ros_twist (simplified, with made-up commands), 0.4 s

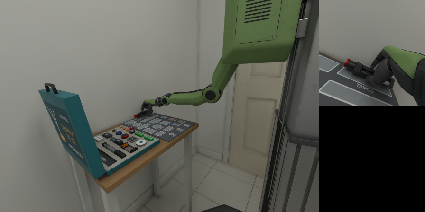R 673 -208 836, 53 7 -84, 84 -19 51, 15, tips 15 24 124, 16 64 125, 7 44 63, -11 42 56. Base. Camera 50 584 1159, 51 -82 -27, -86 -51 -6

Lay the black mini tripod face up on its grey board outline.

twist: {linear: {x: 0.000, y: 0.000, z: -0.002}, angular: {x: 0.00, y: 0.00, z: 0.00}}
gripper: {position: 0.019}
thumb: {thumb_x: -0.003, thumb_y: -0.045, thumb_z: 0.010}
index: {index_x: -0.005, index_y: 0.043, index_z: 0.011}
middle: {middle_x: 0.000, middle_y: 0.000, middle_z: 0.000}
ring: {ring_x: 0.000, ring_y: 0.000, ring_z: 0.000}
cmd_vel: {linear: {x: 0.000, y: 0.000}, angular: {z: 0.000}}
